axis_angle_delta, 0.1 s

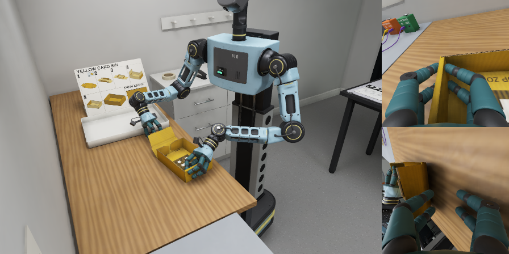R 430 -202 37, 8 70 -71, -8 -70 -71, 40, tips 19 -28 131, 19 28 131, -19 28 131, -19 -28 131. L 511 116 35, 90 6 -44, -4 -97 -23, 4, tips 18 5 127, 19 -15 130, -19 -9 129, -19 10 128. Base. Camera 1099 745 753, -60 -62 -50, -70 71 -4

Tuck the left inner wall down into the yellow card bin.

right position: 0.5 3.0 0.3; rotation: -0.34 -0.76 -0.55 0.2; gripper: 4.0; index: 0.0 0.0 0.0; middle: 0.0 0.0 0.0; ring: 0.0 0.1 0.0
left position: 0.0 -0.1 -0.3; rotation: 0.40 -0.90 0.18 1.4; gripper: 0.0; thumb: -0.1 -0.7 -0.4; index: 0.1 3.2 -2.0; middle: 0.0 2.0 -1.1; ring: 0.0 -2.7 -1.7
